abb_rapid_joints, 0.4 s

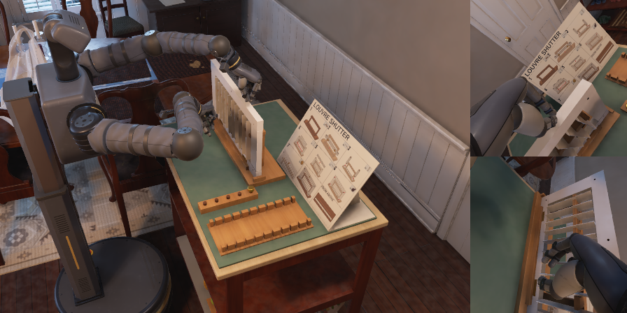R joints 101 46 -104 126 56 -55 23, 495 -97 190, 36 -22 -91, 47 88 -3, 23, tips 15 28 124, 23 65 126, 6 66 125, -10 40 66, -21 39 59. L joints 106 -12 -85 48 78 -72 38, 631 -173 341, 0 0 -100, -91 41 0, 0, tips 14 -37 124, 18 -48 125, 6 -44 68, -10 -41 61, -21 -40 55. Torso joints 733. Base. Camera 47 -1435 1191, 30 72 -63, 92 -39 -1
T_ROB_R: MoveAbsJ [101.3,46.2,-104.2,126.0,56.5,-54.8,22.5], vmax, fine, tool0;
T_ROB_R: g_MoveTo 22.7;
T_ROB_R: Set_thumb [15.0,27.8,123.9];
T_ROB_R: Set_index [23.5,65.3,125.6];
T_ROB_R: Set_middle [6.1,65.7,125.1];
T_ROB_R: Set_ring [-10.1,40.2,65.9];
T_ROB_R: Set_little [-21.1,39.3,59.4];
T_ROB_L: MoveAbsJ [105.6,-11.8,-85.0,47.6,77.7,-71.9,38.4], vmax, fine, tool0;
T_ROB_L: g_MoveTo 0.0;
T_ROB_L: Set_thumb [14.5,-37.0,123.8];
T_ROB_L: Set_index [18.4,-47.9,124.6];
T_ROB_L: Set_middle [6.1,-43.5,68.4];
T_ROB_L: Set_ring [-9.8,-41.2,60.8];
T_ROB_L: Set_little [-21.3,-40.5,55.0];
Set_torso [733.1];
Set_base [0.0,0.0,0.0];

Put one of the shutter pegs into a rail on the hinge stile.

T_ROB_R: MoveAbsJ [103.3,52.2,-106.8,121.6,81.6,-48.3,-11.6], vmax, fine, tool0;
T_ROB_R: g_MoveTo 22.9;
T_ROB_R: Set_thumb [15.1,27.8,124.0];
T_ROB_R: Set_index [23.5,65.7,124.9];
T_ROB_R: Set_middle [6.0,65.8,125.1];
T_ROB_R: Set_ring [-10.1,40.3,65.6];
T_ROB_R: Set_little [-20.8,39.3,59.4];
T_ROB_L: MoveAbsJ [105.6,-11.7,-85.0,47.7,77.7,-71.9,38.5], vmax, fine, tool0;
T_ROB_L: Set_thumb [14.4,-41.0,122.1];
T_ROB_L: Set_index [18.4,-48.8,124.4];
T_ROB_L: Set_middle [6.1,-43.5,69.2];
T_ROB_L: Set_ring [-10.2,-41.3,60.9];
T_ROB_L: Set_little [-21.4,-40.0,55.3];
